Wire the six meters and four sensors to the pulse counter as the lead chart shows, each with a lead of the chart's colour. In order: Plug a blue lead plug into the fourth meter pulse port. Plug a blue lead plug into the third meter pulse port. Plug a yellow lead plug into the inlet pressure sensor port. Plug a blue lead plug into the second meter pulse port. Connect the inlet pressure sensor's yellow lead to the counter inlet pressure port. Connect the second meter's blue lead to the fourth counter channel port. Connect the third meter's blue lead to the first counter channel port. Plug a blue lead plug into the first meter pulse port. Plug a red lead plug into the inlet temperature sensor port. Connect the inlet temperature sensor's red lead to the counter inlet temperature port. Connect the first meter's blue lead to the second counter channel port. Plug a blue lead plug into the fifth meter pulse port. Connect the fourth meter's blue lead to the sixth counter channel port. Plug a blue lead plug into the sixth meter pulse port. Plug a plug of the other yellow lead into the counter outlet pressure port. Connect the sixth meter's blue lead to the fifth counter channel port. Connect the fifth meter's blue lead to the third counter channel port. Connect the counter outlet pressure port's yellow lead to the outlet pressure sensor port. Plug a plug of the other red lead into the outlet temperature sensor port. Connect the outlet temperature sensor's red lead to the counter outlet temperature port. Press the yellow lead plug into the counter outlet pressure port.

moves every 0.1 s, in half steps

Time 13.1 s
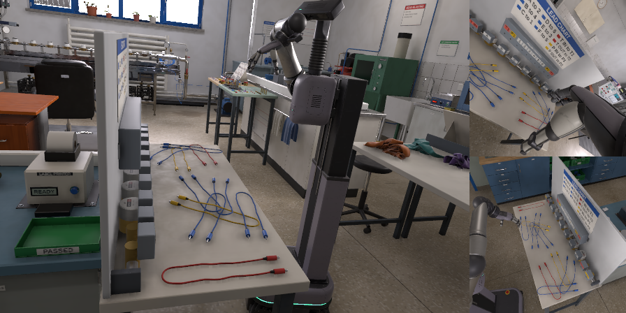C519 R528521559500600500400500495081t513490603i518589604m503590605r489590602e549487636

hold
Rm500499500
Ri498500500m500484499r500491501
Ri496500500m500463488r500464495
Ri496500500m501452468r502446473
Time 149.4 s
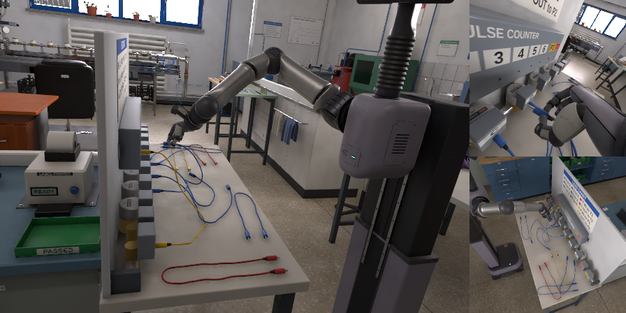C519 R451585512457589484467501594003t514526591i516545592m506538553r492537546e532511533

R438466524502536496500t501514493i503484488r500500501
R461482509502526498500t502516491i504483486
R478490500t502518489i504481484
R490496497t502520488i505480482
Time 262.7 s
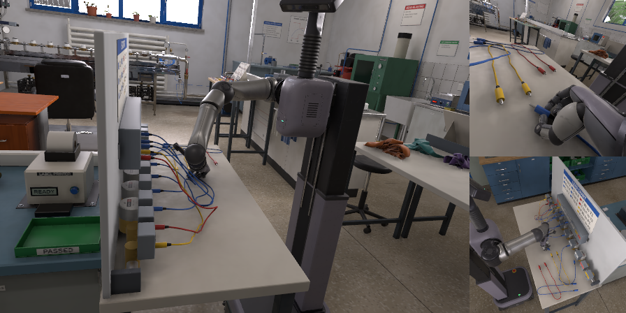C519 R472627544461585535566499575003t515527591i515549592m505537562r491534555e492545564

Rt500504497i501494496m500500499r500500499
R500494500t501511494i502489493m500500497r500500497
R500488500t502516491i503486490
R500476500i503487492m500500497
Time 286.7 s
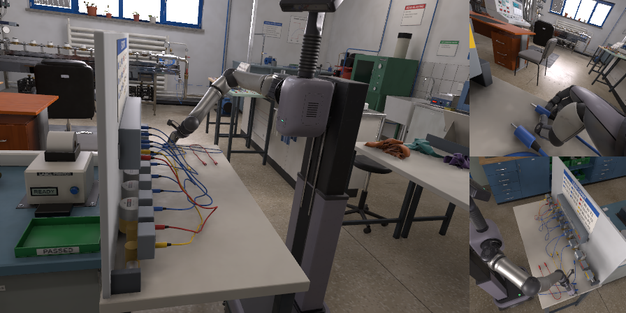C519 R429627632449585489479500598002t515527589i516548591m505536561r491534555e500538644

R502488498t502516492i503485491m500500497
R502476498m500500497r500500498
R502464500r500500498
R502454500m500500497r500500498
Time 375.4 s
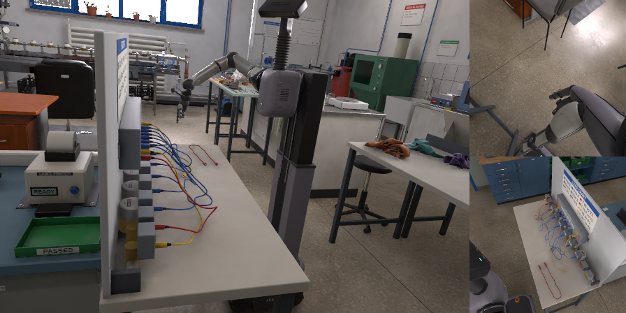C519 R429610712499581441472556578061t513490603i512589603m505536562r492534556e499522736

hold
hold
hold
hold
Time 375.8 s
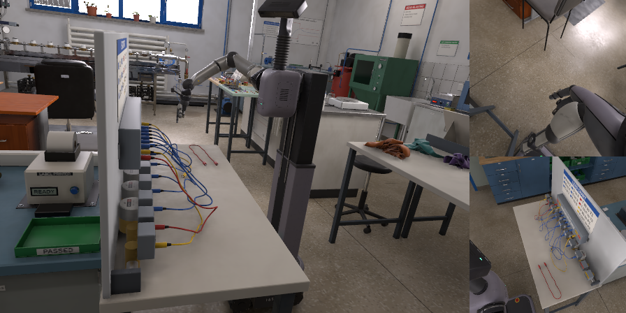C519 R429610712499581442472556578061t513490603i512589604m505536562r492534556e499522736

hold
hold
hold
R503498490502492502500t500507501i500492501
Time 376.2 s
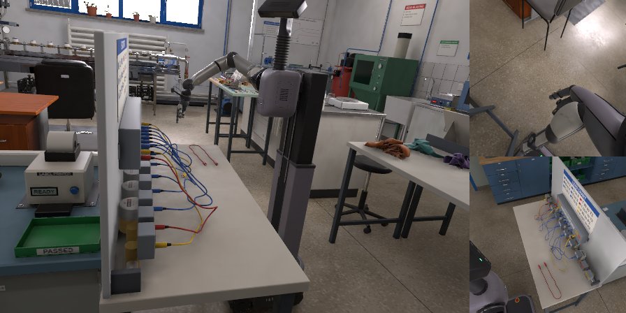C519 R429610712499581441472556578061t513490603i512589603m505536562r492534556e499522737

R505498480504484504500t500512498i500484493
R511496451508474505500t500515491i500483489
R516494421511466507500t500514487i500488487
R523494394513462509500t500510489i501491493
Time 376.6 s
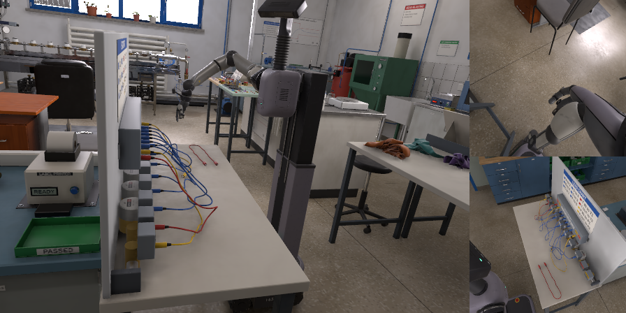C519 R431610705504584445460552576035t513506597i513570594m505536562r492534556e497519734

R526494380511460511500t500511493i501490497
R529496374511458513500t501510497i501490499
R529496372509458513500t501506499i501495500
R529496372507458514500i501495500
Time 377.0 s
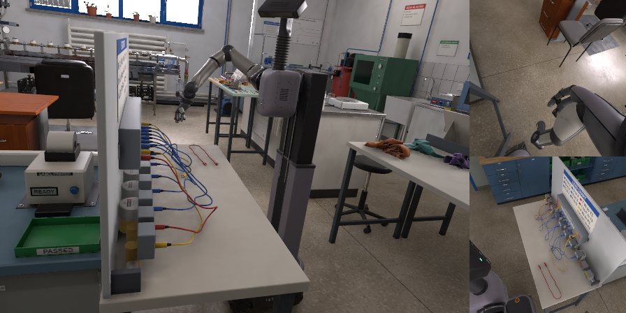C519 R436610683511588454438543566019t514517590i514560591m505536562r492534556e491512724

R529494372507458514500
R531494372505458514500
R531494372505458514500t500502500i500499500
R531494372503458514500t500504500
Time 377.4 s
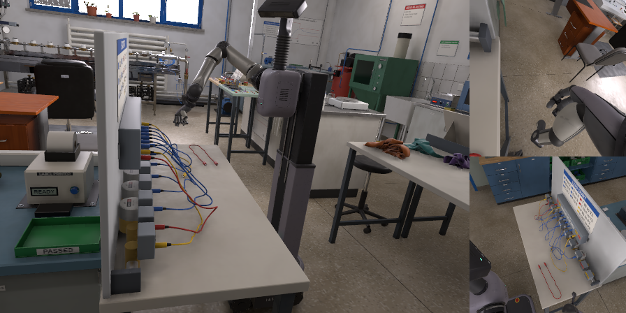C519 R440609664514590460422535551017t514517590i515557591m505536562r492534556e484508711

R529496372503458516500
R531496372501458516500t500501499i500498499
R531496373501458516500t501504499i501494498m500500498r500500498
R529494374499458516500t500501500i500498500m499500500r500501500
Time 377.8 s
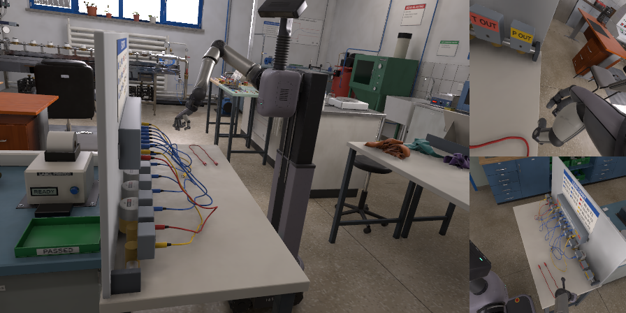C519 R445609641515593466408526529013t514521590i515556591m505536562r492534556e479508696

R529494374499458516500t501505499i501496499m500500499r500500498e483512425
R531494373497458516500t500500501i499504501m500500502r500500501e485518427
R531496373497458514500
R531496373495458514500t500498501
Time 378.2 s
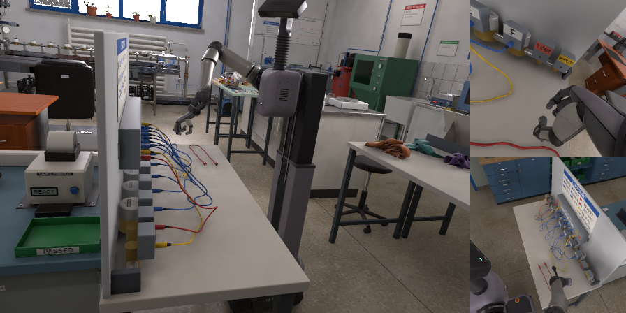C519 R450608619515594469401517504009t514524590i515554591m505536562r492534555e476510682

R529496376493458515500
R528498384493456515500
R525506396493458515500
R519526424491460515500
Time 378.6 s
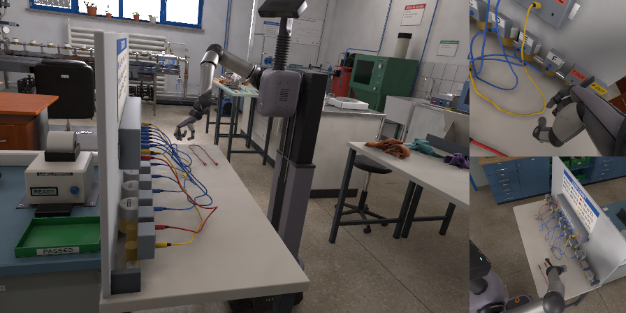C519 R456608595515594471404507474012t514522591i514557591m505536563r492534555e476514669

R513546455491464513500
R507550481495476508500
R502540496496488504500
R502522500
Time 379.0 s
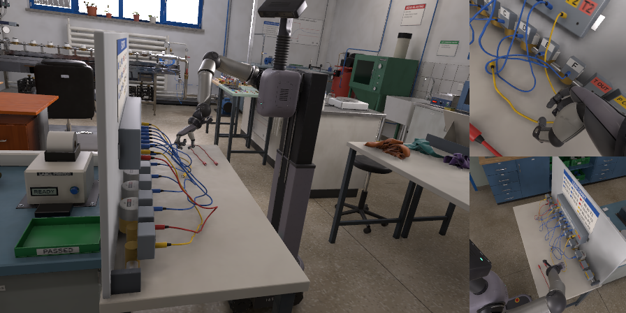C519 R457616589514594470409500458012t514522591i514557591m505536563r492534555e473523667

hold
hold
hold
hold
hold
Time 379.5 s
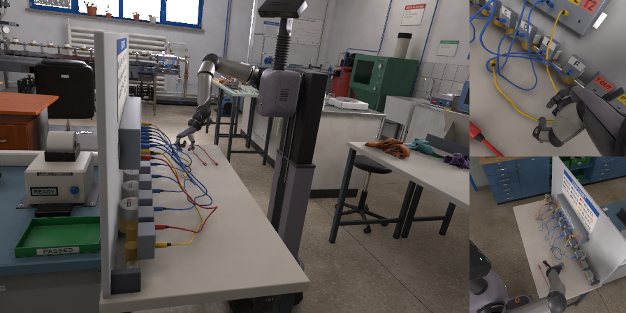C519 R457617589514594469409500458012t514522591i514557591m505536563r492534555e473525667

R509504481500506500500t500502499i500498500m500500499e501512486
R517512463500514498500t500507498i501494498m500500498r500500498
R528520442500518500500t500503499i500498499m500500499r500500499
R531526434500518500500t501508497i501493497m500500498r500500498
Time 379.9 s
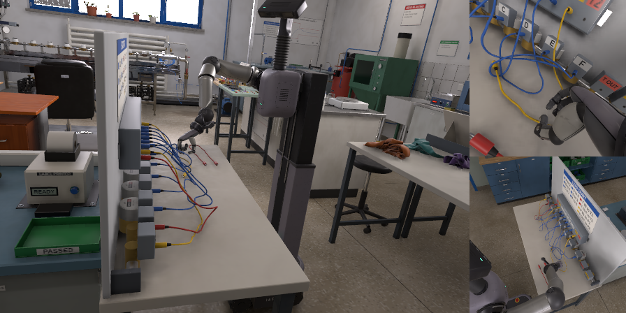C519 R460620582512594468406500465006t514526589i515553590m505536561r492534554e473528662

R530530438500514500500t500499500i500499500m500500501r500500501
R525530452500510500500t501503499i501495499m500500499r500500499
R516526471t499495502i499504502m500500502r500500502
R509520485t500500502i500499502
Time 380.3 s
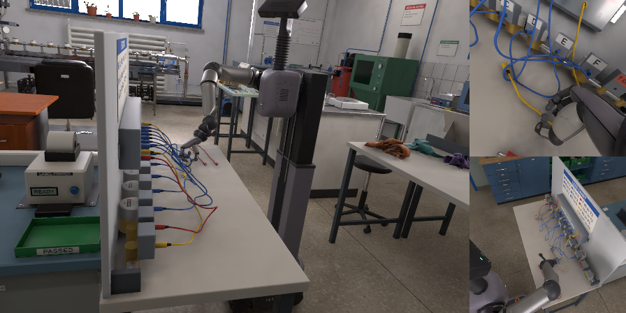C519 R464625574511594468405501470004t515527589i515552590m505536562r492534555e476534652

R504514494t500502502i500498502
R502510498t500503501
Rt500504500i501495500
Rt500504500i501495500
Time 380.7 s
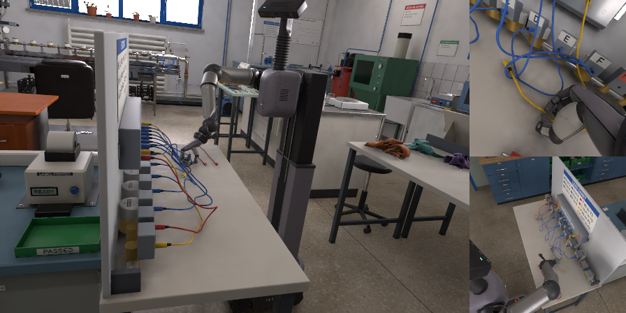C519 R464627574511594467405500470000t515530591i516548592m505536563r492534556e477536651

Ri500495500
Rt500503500i500495500
Rt500504500i500495499
Rt500505499i501495498
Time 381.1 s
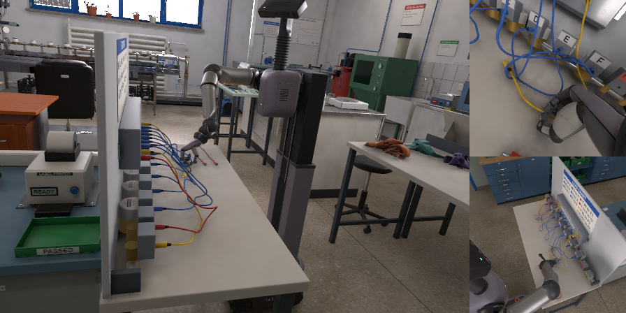C519 R464627574511594467405500470000t514532592i516544593m505536563r492534556e477536651

Rt500501499i500498499
R500500502t501506496i502494496m500500499r500500499
R498498506t501509494i502491494m500500497r500500497
R497494514
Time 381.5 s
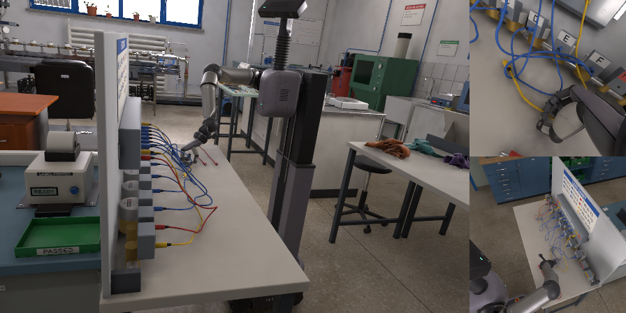C519 R464627574511594467405500470000t515532591i517544592m505536562r492534555e476536651

R492490531m500500497
R489488547m500500497r500500498
R484490557t501510495r500500498
R482490561500498500500i502490494m500500497r500500498
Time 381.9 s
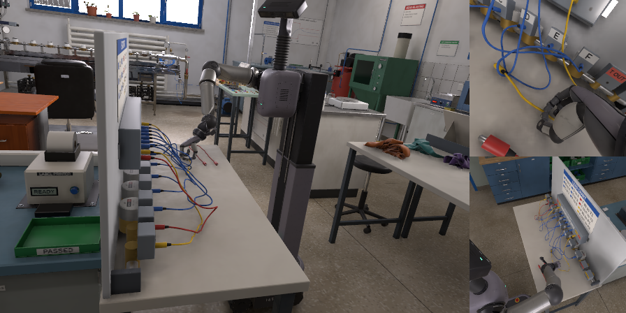C519 R461625582510594467405500470000t515532591i516544592m506536558r492534552e474533657

R482492561t501510494r500500498e482490557
R482494561500496500500m500500497r500500498
R480496562500496500500t501511494r500500498
R478496562500494500500i502489493m500500498r500501498
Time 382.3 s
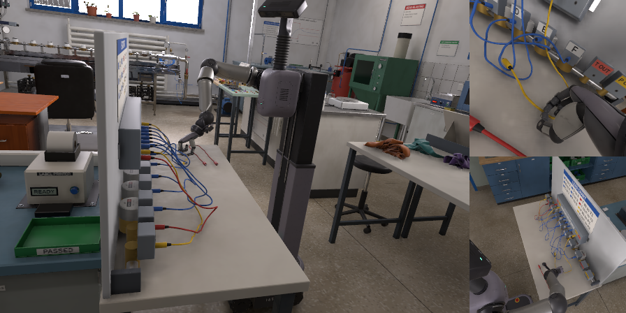C519 R458624593511594467405500468000t515532591i516544592m506536555r492534549e471531668

R478496562m500501498
R480496560502494500500t501512493
R478498560r500501499
R480498556500496500500i502488492
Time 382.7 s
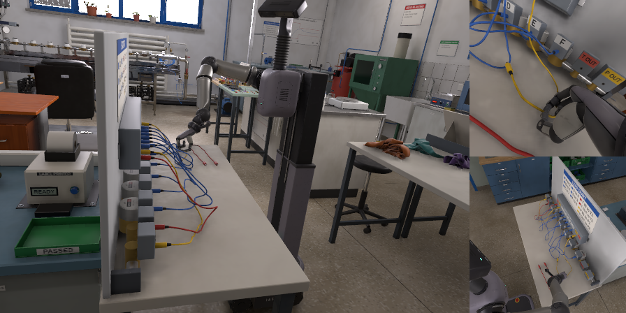C519 R454624603512594468406500465000t515532591i516544592m506537553r492535548e470529677

R485500543r500501499
R490498529500498500500t501513492
Rt502513492
hold
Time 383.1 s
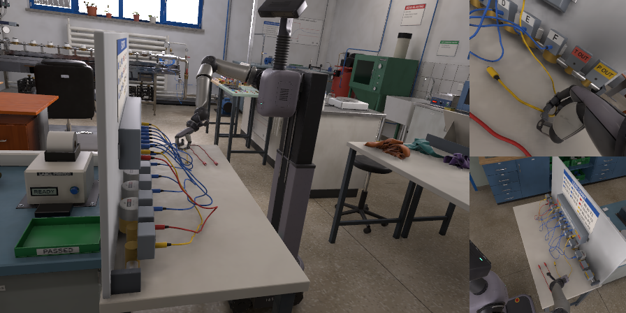C519 R452624609513594468407500464000t515532591i516544592m506537553r492536547e470528683

Rt502514492i503487491
hold
Rt502514491
Rt502515491
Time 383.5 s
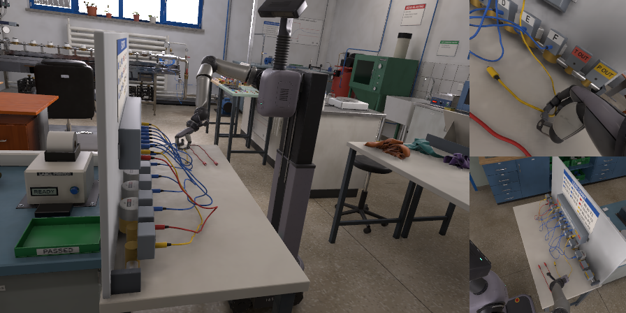C519 R452624609513594468407500464000t515532591i516544592m506537553r492536547e470528683

R500500504i503486490
R497504514t502515490
R496510524t502516490
R494512528i503485489
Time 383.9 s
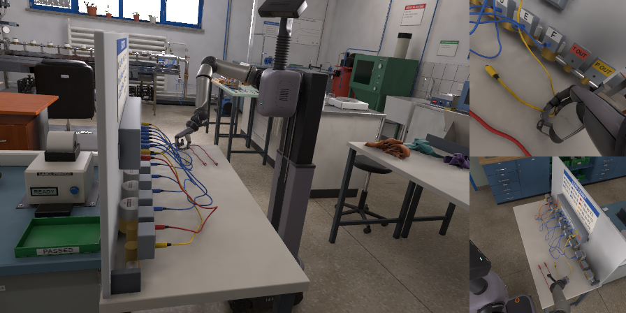C519 R451625612513594468407500464000t515532591i516544592m506537553r492536547e470529685

R496510524t502514491i503487491
Rt501506495i501496495m500500503r500499503
Rt500495499i499508499m500500505r500498507
R502500500t500490501i499513500m500499508r500499506
